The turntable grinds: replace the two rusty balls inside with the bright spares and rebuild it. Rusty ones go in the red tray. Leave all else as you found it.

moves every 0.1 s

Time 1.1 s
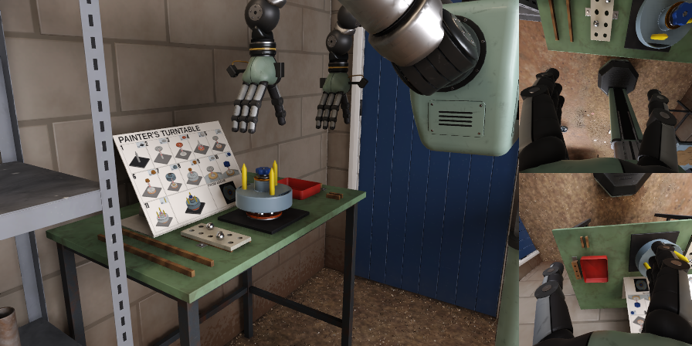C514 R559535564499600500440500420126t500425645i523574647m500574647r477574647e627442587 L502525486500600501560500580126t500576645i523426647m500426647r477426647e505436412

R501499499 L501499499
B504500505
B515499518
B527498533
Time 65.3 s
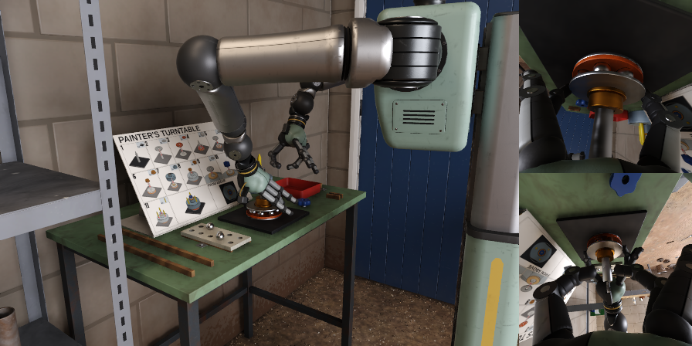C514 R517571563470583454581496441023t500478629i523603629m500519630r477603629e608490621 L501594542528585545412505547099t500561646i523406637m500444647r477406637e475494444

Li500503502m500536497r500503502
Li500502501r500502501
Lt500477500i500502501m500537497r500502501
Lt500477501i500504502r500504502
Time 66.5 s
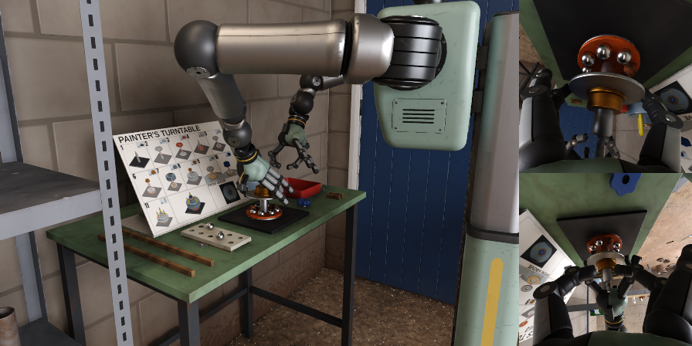C514 R517571563470583454581496441023t500478629i523603629m500519630r477603629e608490621 L501585542528585545412504547098t500559645i523418644m500443647r477418644e475486442

L500474499
L500474499
L500474499
L500476498
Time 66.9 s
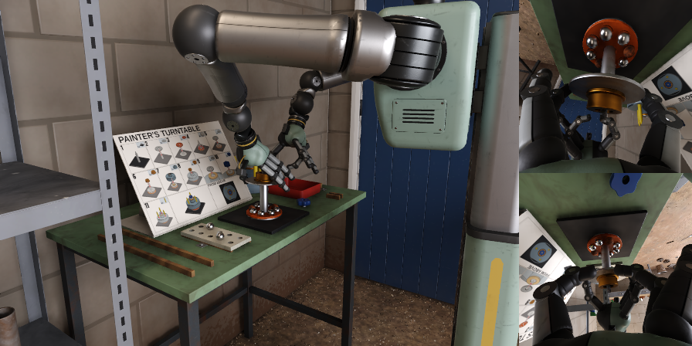C514 R517571563470583454581496441023t500478629i523603629m500519630r477603629e608490621 L501573542528585545412504547098t500559645i523418644m500443647r477418644e475480440

L500480498
L501488498
L501495498
hold
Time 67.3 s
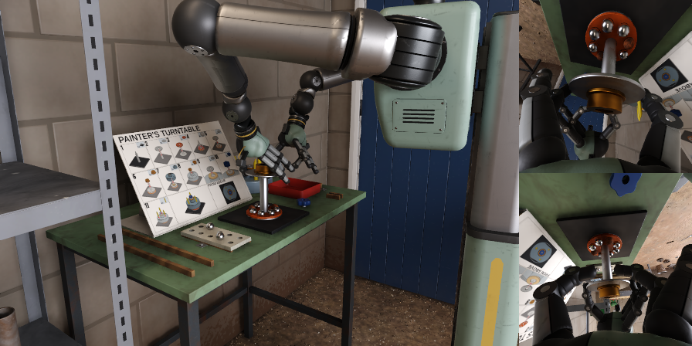C514 R517571563470583454581496441023t500478629i523603629m500519630r477603629e608490621 L501569541528585545412504547098t500559645i523418644m500443647r477418644e475478439

L500498499
hold
hold
L501495498503500498500
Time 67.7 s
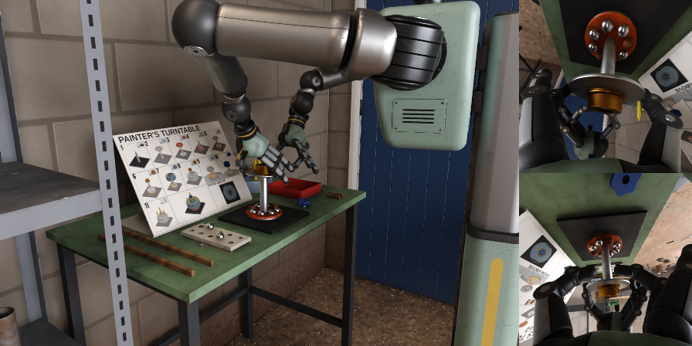C514 R517571563470583454581496441023t500478629i523603629m500519630r477603629e608490621 L501569542528585545412505547098t500559645i523418644m500443647r477418644e475478439

R500501497501501500500 L500492498504500497500
R500508491501507500500 L500486497503500497500
R500516484501513500500 L500479497502500498500
R500524477501518500500 L497476490501499499500e502488488
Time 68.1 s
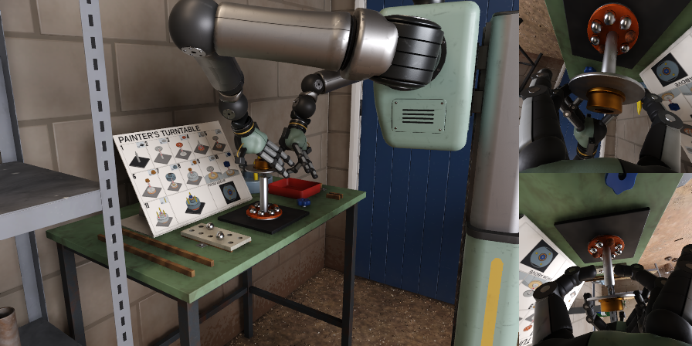C514 R517575560466584458574497433023t500478629i523603629m500519630r477603629e607492620 L501564541532581549412506547098t500559645i523418644m500443647r477418644e475478434

R499528473501522500500 L493479481501497500500e502487478
R499524476500519501500 L487487468500495500500e502492468
R499516482500513501500 L483495459500494500500e502499459
R500508490500507501500 L482500454500494500500e504502455
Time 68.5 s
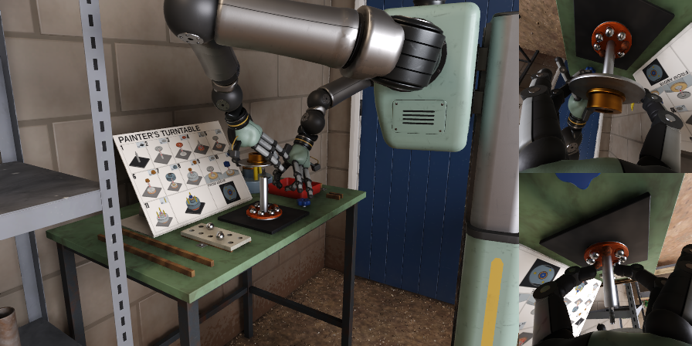C514 R516586551456584469554497416023t500478629i523603629m500519630r477603629e602499620 L496558529528581551409506541098t500559645i523418644m500443647r477418644e476474420

R501502496 L482501454499494501500e507501458
L482500455499494501500e509503457
L483500456500494500500e512502457
L482500456500494500500
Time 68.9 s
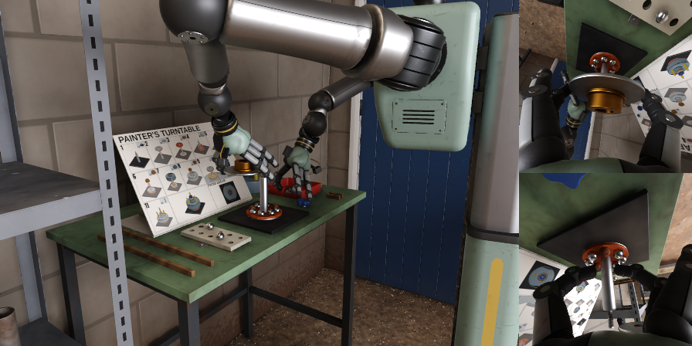C514 R516586550454584469552497415023t500478629i523603629m500519630r477603629e602499620 L487560510523582553405506532098t500559645i523418644m500443647r477418644e480475400

L482500456500494500500
L482500455500493500500
L482500456500493500500
L483500456500494500500
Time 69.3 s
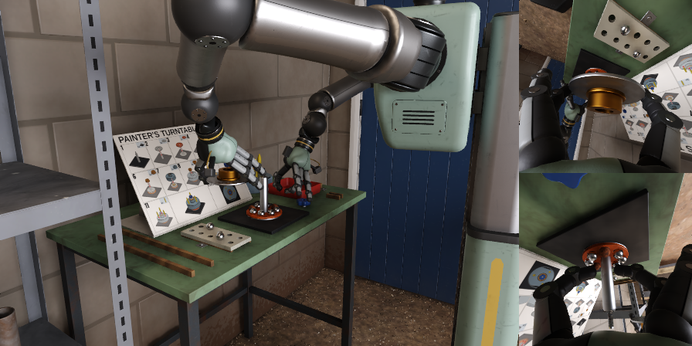C514 R516586550454584469552497415023t500478629i523603629m500519630r477603629e602499620 L478561491517582555403506522098t500559645i523418644m500443647r477418644e488478381

L483500456500494500500e522506470
L482501456500494500500
L482500457500494500500
L483500458500494500500
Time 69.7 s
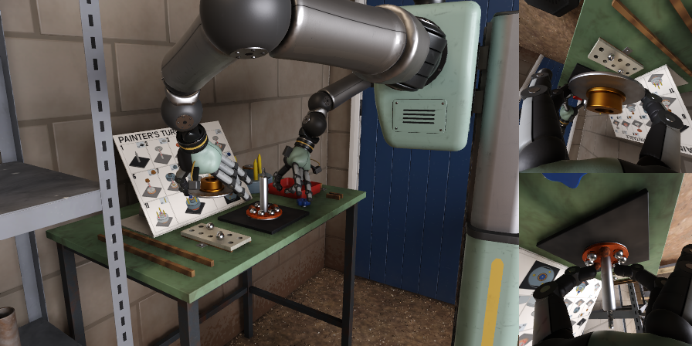C514 R516586550454584469552497415023t500478629i523603629m500519630r477603629e601499620 L470562472513581557401506513098t500559645i523418644m500443647r477418644e498483367

L484499460500494500500
L488500468500495500500
L492499478500496500500
L496498489
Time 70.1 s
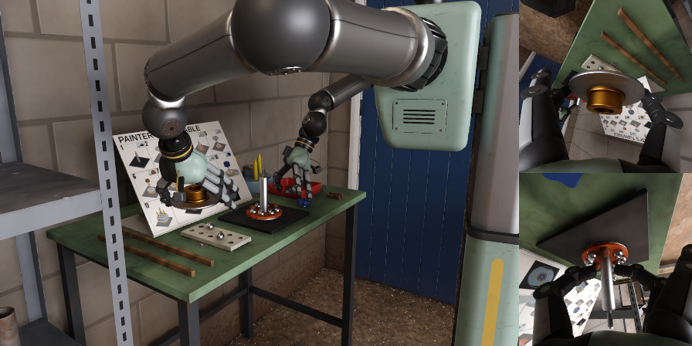C514 R516586550454584469552497415023t500478629i523603629m500519630r477603629e601499620 L464562457508581558400506506098t500559645i523418644m500443647r477418644e506487359

hold
hold
hold
hold
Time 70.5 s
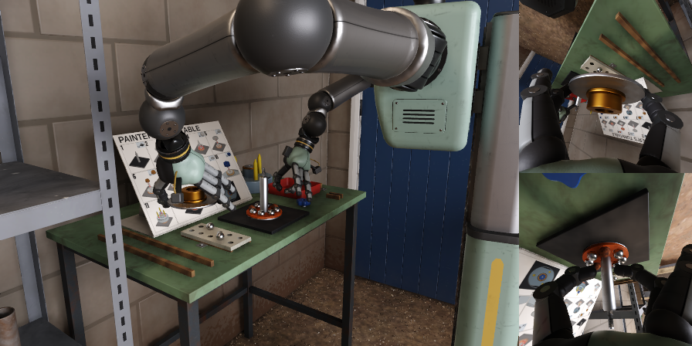C514 R516586550454584469552497415023t500478629i523603629m500519630r477603629e601499620 L463562457508581558400506505098t500559645i523418644m500443647r477418644e507487359

hold
L502497501
R502499501
L502498501
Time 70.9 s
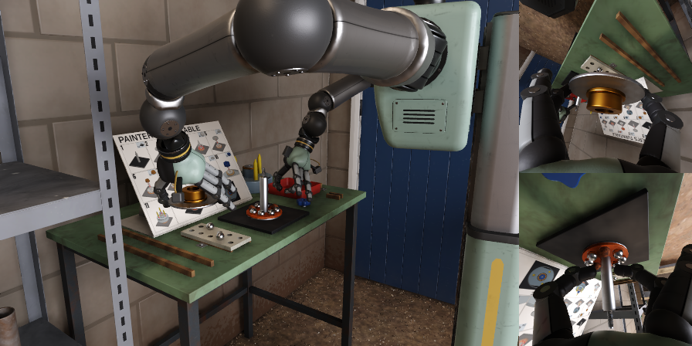C514 R516586550454584469552497415023t500478629i523603629m500519630r477603629e602499620 L463562457508581558400506505098t500559645i523418644m500443647r477418644e507487359

hold
hold
hold
R496510497
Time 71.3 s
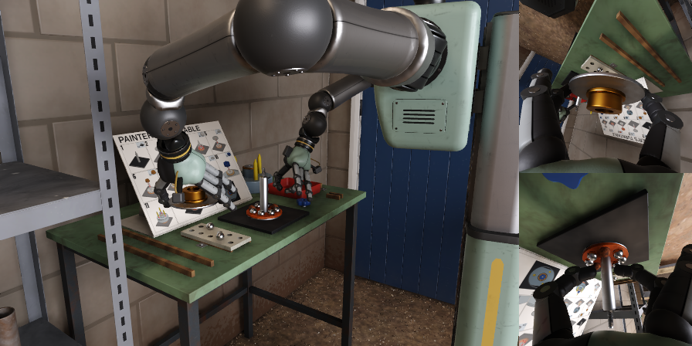C514 R516586550454584469552497415023t500478629i523603629m500519630r477603629e602499620 L463563457508581558400506505098t500559645i523418644m500443647r477418644e506487359

R491519493
R490521492499500500500 L501497500
R491518493e482509495
R493514494
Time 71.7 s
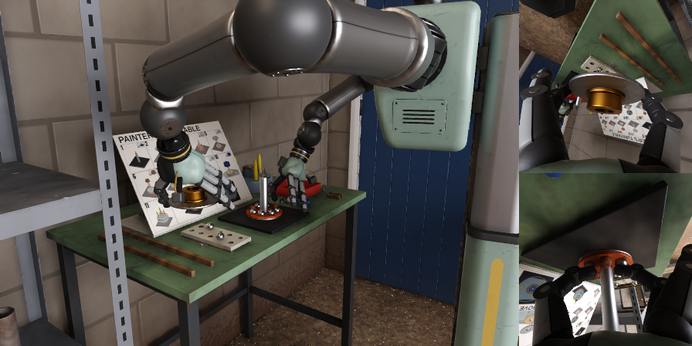C514 R511595547455583469552496415023t500478629i523603629m500519630r477603629e595504618 L463562457508581558400506505098t500559645i523418644m500443647r477418644e507487359

R495510496
R498505498
R500502500m500501501
hold
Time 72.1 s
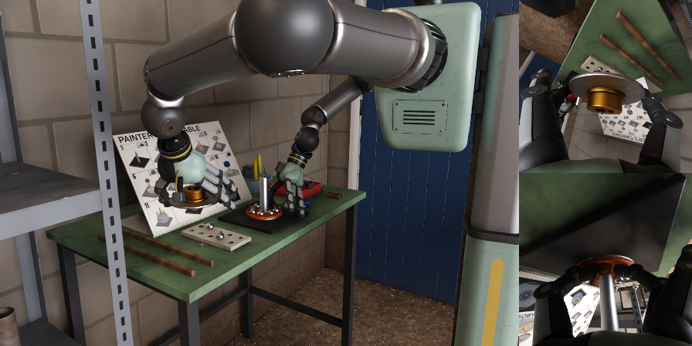C514 R510598546454583469552496415021t500479628i523603629m500518629r477603629e592505617 L464562457508581558400506505098t500559645i523418644m500443647r477418644e507487359

Rm500502502
Rt500500501m500501502
Rt500504501m500497501
Rm500496501
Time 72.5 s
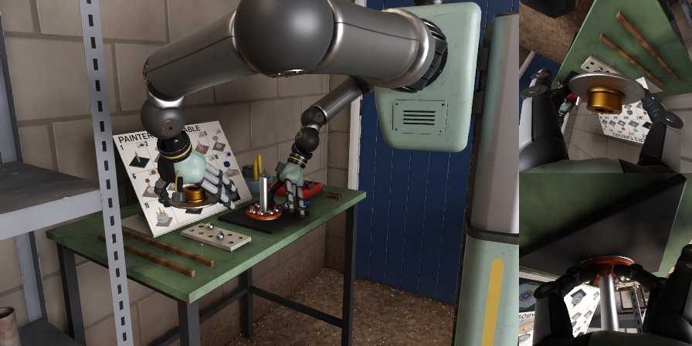C514 R510598546454583469552497415020t500480628i523603629m500517630r477603629e592505617 L464562457508581558400506505098t500559645i523418644m500443647r477418644e507487359

Rt500504501m500496501
Rt500499500m500499500
Rt500502499i500498502m500494497r500497502
Rt500503498i500496504m500493496r500495504
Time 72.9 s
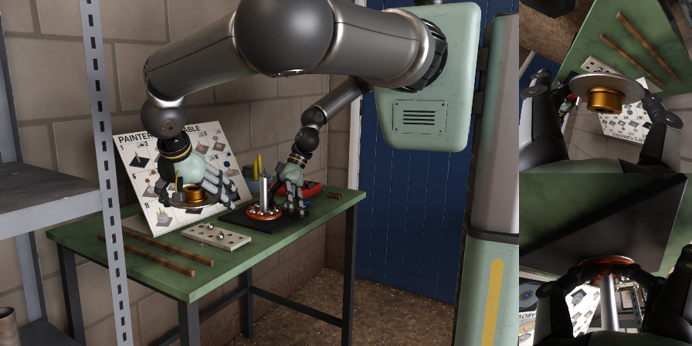C514 R510598546454583469552497415016t500482628i523603629m500515631r477602629e592505617 L464562457508581558400506505098t500559645i523418644m500443647r477418644e507487359

Rt500504498i500495504r500494505
Rt500505498i500496504m500492496r500495504
Ri500496503m500491496r500494504
Rt500506498i500495504m500490495r500494505
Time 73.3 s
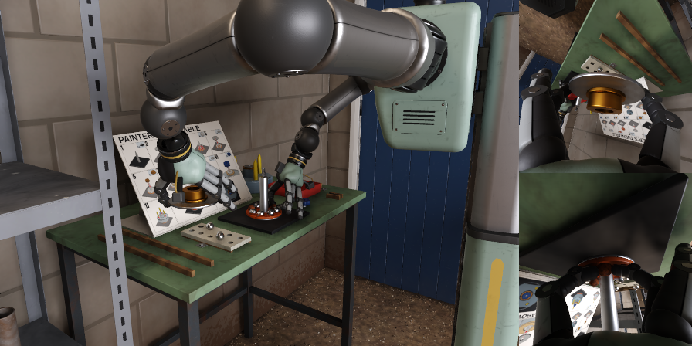C514 R510598546454583469552497415016t500482628i523597634m500515630r477595635e592505617 L464562457508581558400506505098t500559645i523418644m500443647r477418644e507487359

hold
Rt500507497i500495503m500489494r500494504
R501498499i500497502m500488494r500499501
R501496499t500508496i500497502m500487493r500499500
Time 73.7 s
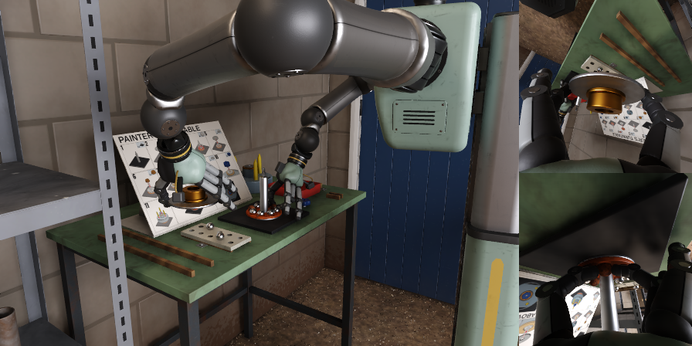C514 R510598546454583469552497415016t500482629i523591638m500515630r477590639e592505617 L464562457508581558400506505098t500559645i523418644m500443647r477418644e507487359

R500495500t500509496i500495503m500486493r500499501
R501494500t500507496i500494504m500489494r500497502
R501493501t500506497i500494504m500491496r500496503
R501494501i500495503r500498501
